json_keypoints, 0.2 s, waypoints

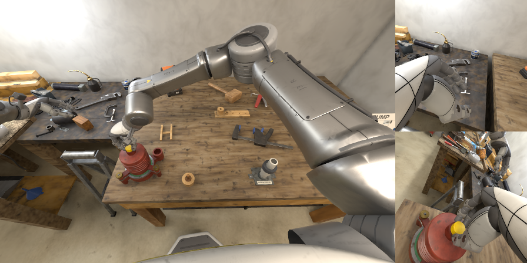R 501 221 206, 0 0 -100, 39 92 -1, 20, tips 16 33 134, 26 69 135, 6 68 134, -11 44 68. L 717 510 241, 27 -58 -76, -91 -42 0, 31, tips 15 -27 134, 25 -74 135, 7 -74 135, -11 -44 71. Base. Camera 134 -7 689, 65 -9 -76, -14 -99 0
{"right": {"points": [501.4, 221.3, 326.3, 493.0, 202.3, 206.4, 508.7, 239.1, 206.1], "thumb": [15.6, 32.5, 133.7], "index": [25.6, 69.2, 134.7], "middle": [6.5, 68.3, 134.5], "ring": [-10.6, 43.6, 68.3]}, "left": {"points": [684.1, 580.2, 333.0, 693.7, 499.3, 241.2, 740.0, 521.0, 241.1], "thumb": [14.6, -26.9, 134.3], "index": [25.3, -73.9, 135.5], "middle": [7.0, -74.5, 135.4], "ring": [-10.7, -43.9, 70.8]}, "base": [0.0, 0.0, 0.000]}

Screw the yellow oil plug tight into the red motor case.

{"right": {"points": [501.5, 221.8, 326.6, 496.0, 209.7, 206.7, 505.8, 233.0, 206.6], "thumb": [16.3, 44.3, 130.3], "index": [24.4, 63.3, 132.9], "middle": [6.4, 62.4, 132.6], "ring": [-10.6, 43.6, 65.9]}, "left": {"points": [684.2, 580.7, 332.7, 693.7, 499.8, 240.9, 740.0, 521.5, 240.9], "thumb": [14.7, -26.7, 134.5], "index": [25.0, -74.2, 135.4], "middle": [7.8, -74.3, 135.5], "ring": [-10.6, -43.7, 70.2]}}
